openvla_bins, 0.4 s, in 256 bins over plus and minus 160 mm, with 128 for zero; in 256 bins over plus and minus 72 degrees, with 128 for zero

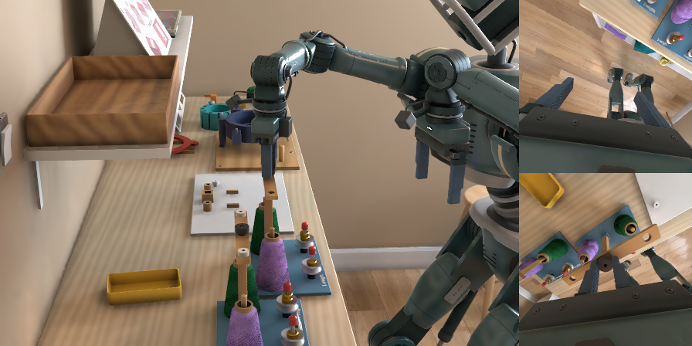R 20 -9 1646, 0 93 36, 27 -35 90, 24. L 316 19 1399, 0 93 36, -27 -35 90, 110. Base. Camera 830, 0 -93 -36

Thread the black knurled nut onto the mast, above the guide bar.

128 128 127 128 202 157 33 128 128 128 128 128 128 255 128 128 128
